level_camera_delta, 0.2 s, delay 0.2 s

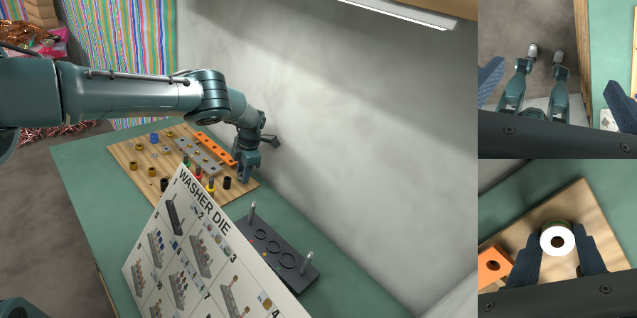R 87 610 694, 0 100 0, 35 0 -94, 35. L -594 199 629, 0 100 0, 96 0 27, 110. Base. Camera 637, 8 62 78, 99 -12 0

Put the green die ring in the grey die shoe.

R502488496500501500491 L500500500 B500500500
